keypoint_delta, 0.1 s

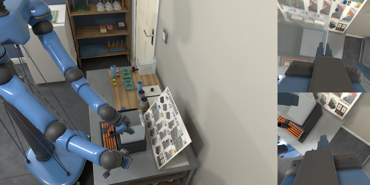R -28 993 537, 31 82 48, 84 0 -54, 0. L -14 976 693, 54 83 12, 21 0 -98, 7. Base. Camera 1194, 2 70 72, 100 -3 0

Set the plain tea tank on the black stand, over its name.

R502501500495500502503500497 L504495501493504506496503493 B500500500
